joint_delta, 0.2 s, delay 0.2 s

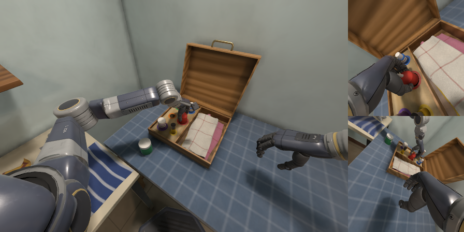R joints 91 85 -66 122 113 -79 -22, 337 -247 163, -1 0 -100, 57 82 0, 41, tips 15 19 124, 21 75 125, 4 75 125, -13 75 122, -27 78 109. L joints 31 82 -84 92 58 -68 43, 558 58 71, -1 0 -100, -94 35 1, 33, tips 16 -21 124, 21 -69 125, 4 -68 125, -12 -64 121, -28 -90 109. Torso joints 469. Base. Head 11 46. Camera 112 15 532, 68 14 -72, 20 -98 0

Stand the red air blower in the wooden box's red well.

R500500500500500500500501t500500500i500500500m500500500r500500500l500500500 L500489493498489508502485t501489498i500507498m500503499r500500500l500500500 B500500500
